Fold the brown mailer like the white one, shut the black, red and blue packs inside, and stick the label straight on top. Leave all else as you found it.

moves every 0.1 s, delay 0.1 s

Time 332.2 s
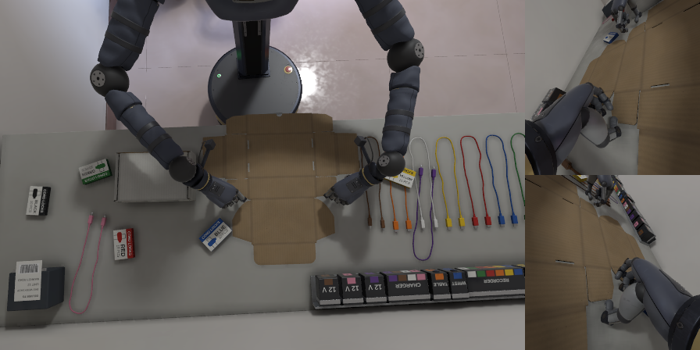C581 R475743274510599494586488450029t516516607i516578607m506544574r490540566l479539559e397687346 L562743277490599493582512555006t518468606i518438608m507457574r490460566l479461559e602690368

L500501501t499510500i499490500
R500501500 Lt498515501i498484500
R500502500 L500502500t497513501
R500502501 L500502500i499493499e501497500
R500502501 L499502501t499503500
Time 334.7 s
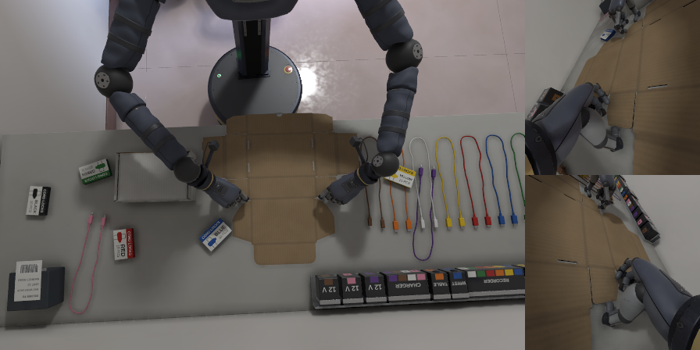C581 R477745274504600497587495450032t514514608i516578607m506544574r490540566l479539559e402686343 L560745277496600497583505556031t514486608i516422607m507457574r490460566l479461559e600688365

R505481501497505495500t503503499 L494481499496495505500t503498498
R508478502495506492500 L491479501494494508500
R510478502496506493500t505504498 L489478500496494506500t504497498
R510486500 L490487499498496504500t505497498
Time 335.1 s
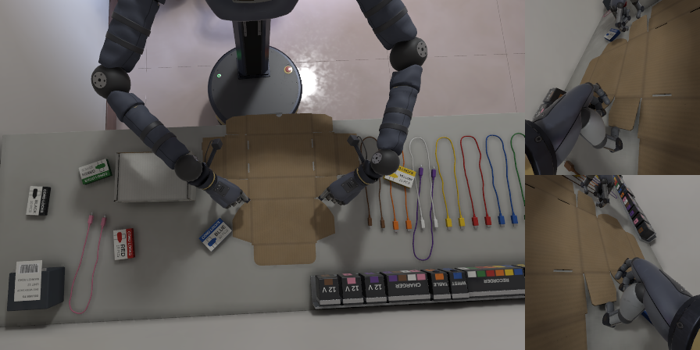C581 R479736274509599493582489444031t513515607i516578607m506544574r490540566l479539559e398684344 L558736277492599493578511561030t513485607i516422607m507457574r490460566l479461559e604687368

R506497500t506503498
Rt505502499
Rt505501499 Lt505499499
hold
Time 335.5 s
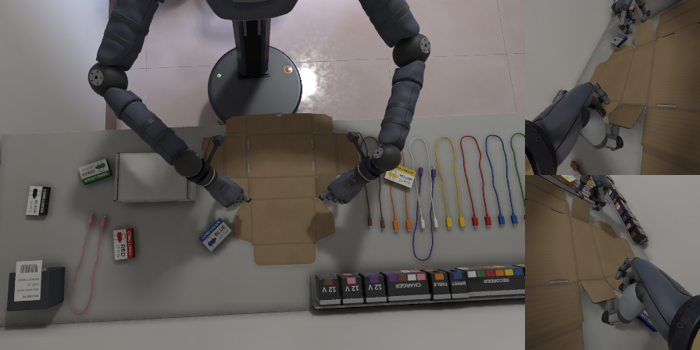C581 R480734274510599493582488443028t515518606i516578607m506544574r490540566l479539559e398684344 L557735277491599492577512563028t515483607i516422607m507457574r490460566l479461559e605687369

hold
R513495500500504500500
R523487499500507500500t505500500
R531487500500507499500t504499500
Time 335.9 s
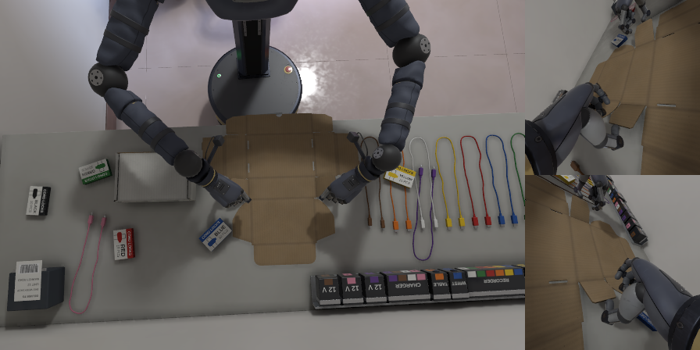C581 R482732274509599492580488441028t516518606i516578607m506544574r490540566l479539559e400683343 L557734277491599492577512562028t515483606i516422607m507457574r490460566l479461559e605687369

R532494500501508499500 Lt505500499
R532505500501509500500e522502490 Lt505501499
R531514500500509500500t501497500
R527524500499510500500 Lt501502500
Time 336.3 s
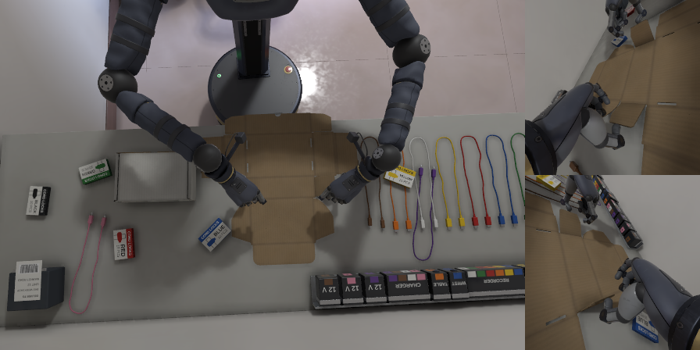C581 R496729274509599492572488432028t520518606i516578607m506544574r490540566l479539559e409683338 L556735277490599492577513562028t520482606i516422607m507457574r490460566l479461559e604687369

R524527500499510500500t499498500 Lt497502500
R516529500499509500500t498498500 Lt496501500
R508529500499506500500t498498500 L499497500500499500500
R502519500500503500500t498499500 L491491499500497500500
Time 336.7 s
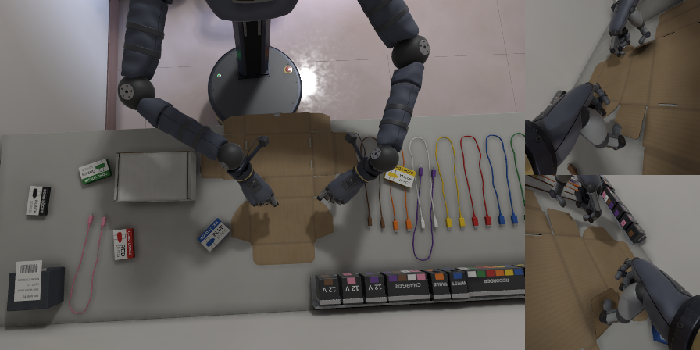C581 R504741274507599491563488423030t518516607i516578607m506544574r490540566l479539559e417691339 L556735277490599492577513563029t517484607i516422607m507457574r490460566l479461559e604687369

R501507500t498499500 L482484498500494500500
L475484497500492500500e499490494
Rt499499500 L472489497500492500500
L470499497500492500500
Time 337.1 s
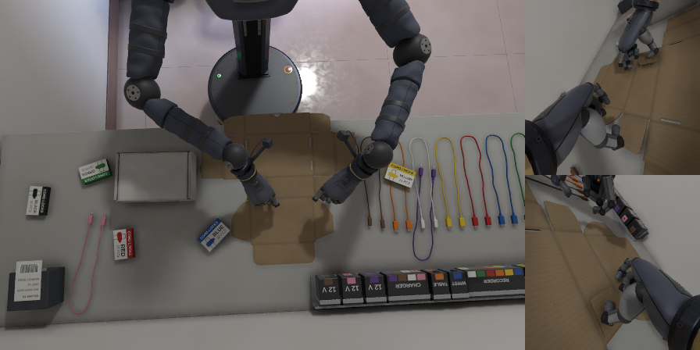C581 R504743274507599491561488422030t516515607i516578607m506544574r490540566l479539559e418691339 L548730276491599491571513569029t517483607i516422607m507457574r490460566l479461559e604684367

L469510497501491500500
L472520497500490500500
L477527497500490500500
Rt500500499 L485531498500492500500
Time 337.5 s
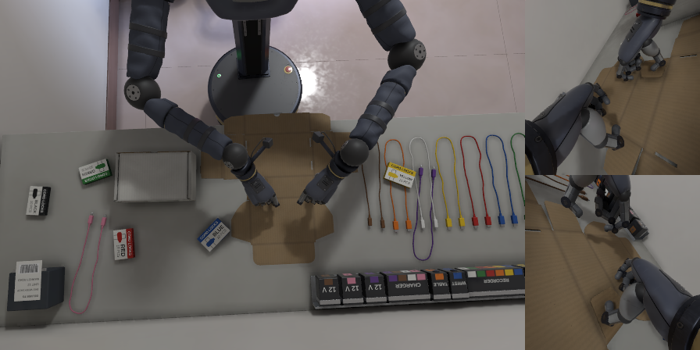C581 R505743274507599491561488422030t515515607i516578607m506544574r490540566l479539559e418691339 L535736275493599490559512579029t516483607i516422607m507457574r490460566l479461559e598688364

R498500499500499500500 L492530498500494500500
R493482501500495500500 L498520499
R488461505499491499500 L500503500500500500500
R483456521499489499500t501499500 L505476503500505500500
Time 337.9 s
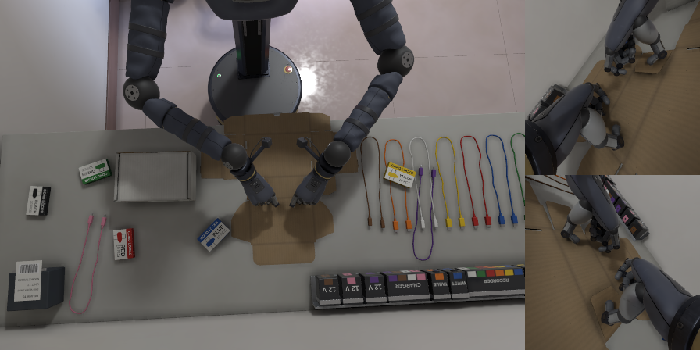C581 R502736274508599491566488426030t516516607i516578607m506544574r490540566l479539559e413687339 L533744274493599490555512582029t517483607i516422607m507457574r490460566l479461559e596692364

R479467537500490500500e461483509 L510457508499509500500
R477480546500491500500 L515457522499511500500
R476490549501492500500 L519469538500510500500
R475500551501492500500t499500500 L521481547501509500500e537486532
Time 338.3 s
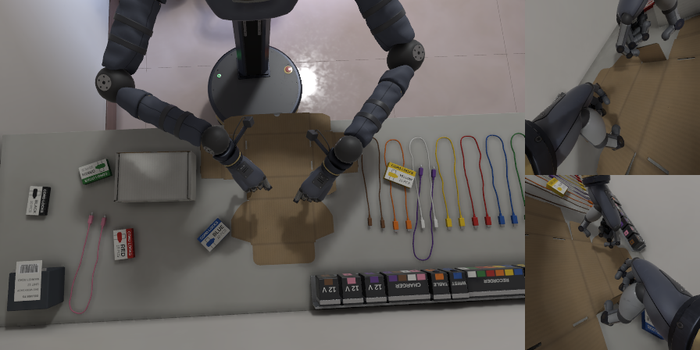C581 R494726289509599491575487435030t516516607i516578607m506544574r490540566l479539559e397683345 L537730281492599490565513575029t516483607i516422607m507457574r490460566l479461559e606685369

R474506551501492500500 L521490551501508500500
R473511551501493500500 L521500552501508500500
R473513550501493500500 L522507553501508500500
R474514549501493500500 L523511552501507500500
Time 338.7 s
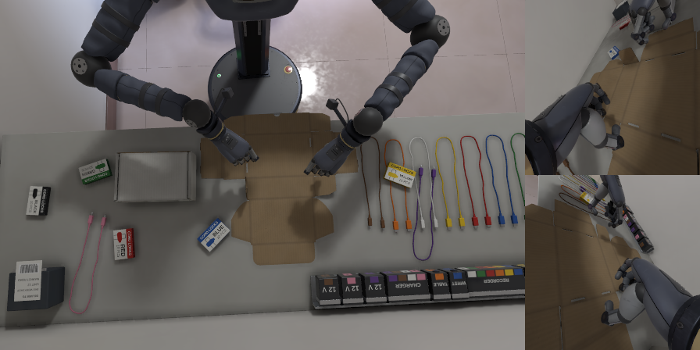C581 R481730313510599493582487444030t515516607i516578607m506544574r490540566l479539559e381683357 L547727305491599492574512566029t516483607i516422607m507457574r490460566l479461559e620680386

R475516546501494500500e471492532 L523513551500507501500
R481528536501495500500e480498526 L523514551500507501500
R488537524500496500500e491506518 L522517548501506500500
R495528512 L516528537501505500500
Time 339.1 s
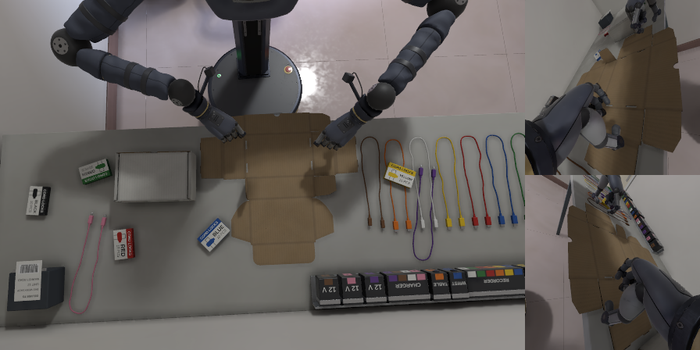C581 R473740329511599494586487451030t515516607i516578607m506544574r490540566l479539559e372682368 L557733326490599492580513558029t516483607i516422607m507457574r490460566l479461559e628674405

L510537524501503500500
L505528512501502500500
R500500499
L500501500
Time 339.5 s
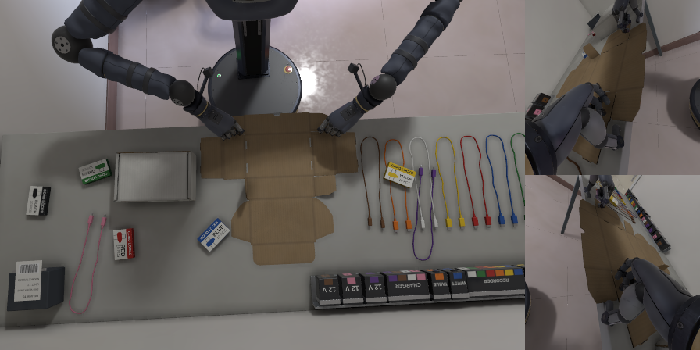C581 R473743330511599494586487451030t515516607i516578607m506544574r490540566l479539559e372683369 L560743333490599493582512556029t516483607i516422607m507457574r490460566l479461559e629674410

hold
hold
R497500498 L497499499500499500500
R494499495500499500500 L494499498
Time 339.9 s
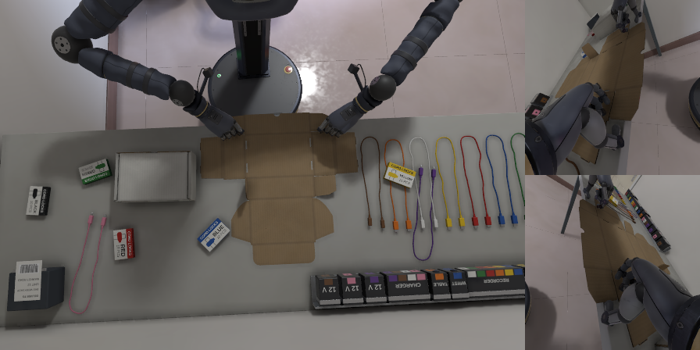C581 R473743330511599494586487451030t515516607i516578607m506544574r490540566l479539559e372683369 L560743333490599493582512556029t516483607i516422607m507457574r490460566l479461559e629674409

L494500499500499500500
R498500498
hold
R500500500
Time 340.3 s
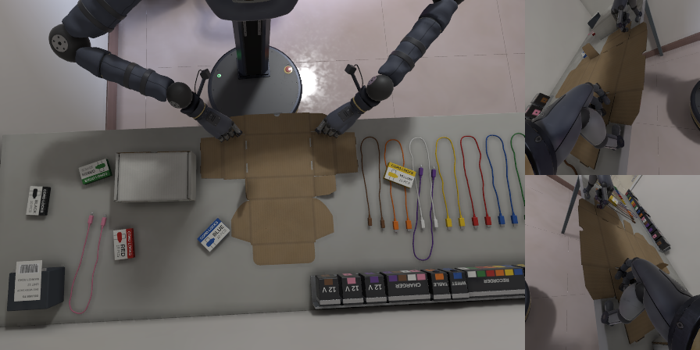C581 R471743328511599494587487452030t515516607i516578607m506544574r490540566l479539559e371682370 L558743333490599493581512557029t516483607i516422607m507457574r490460566l479461559e629675409

hold
R501505501 L499505500
R502510501 L497509500
R507508501 L493508500
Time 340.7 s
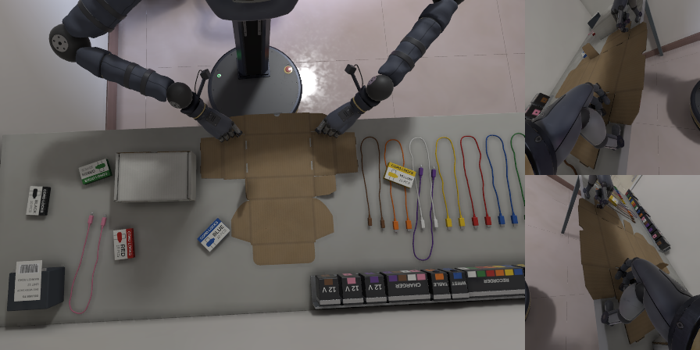C581 R471745328511599494587487452030t515516607i516578607m506544574r490540566l479539559e372683369 L558745333490599493581512557029t516483607i516422607m507457574r490460566l479461559e628676408

R511502500501500501500 L490502499501500499500
R509499499504500507500t501500500 L491499499505500494500t500501500
R507494499507500511500 L493494499507500490500t501500500
R506486499503502504500t504503499 L495487498502497497500
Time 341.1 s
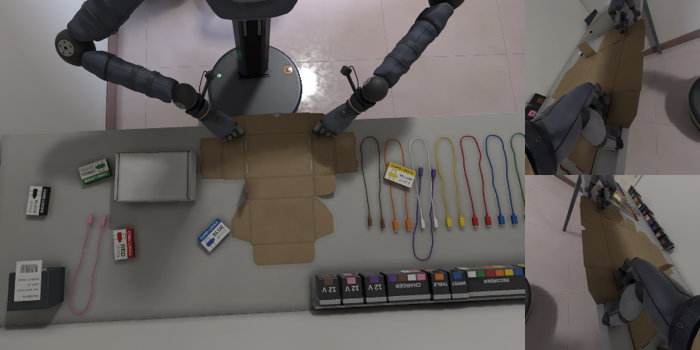C581 R473745328504600497587495451032t513514608i516578607m506544574r490540566l479539559e376684364 L555745333496600497582505557031t514486608i516422607m507457574r490460566l479461559e627678404

R505481501497505494500 L495481500496495505500t503498499
R507478503495506491500t505504498 L492478502495494508500
R510479503496506493500t505504498 L489479501496494506500t505496498
R509487500t506504498 L491488499498496504500
